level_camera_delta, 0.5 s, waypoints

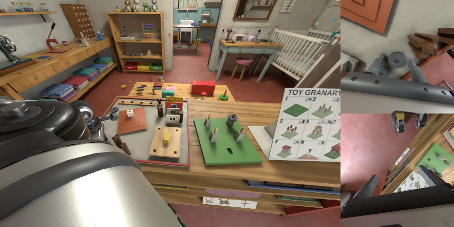R 362 96 -7, 0 100 0, -73 0 69, 110. L -299 462 283, 0 100 0, 42 0 -91, 64. Base. Head 43 43. Camera 481, 0 68 73, 100 0 0

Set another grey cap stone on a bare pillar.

R500500500 L500501500500500500471 B500500500 E500500
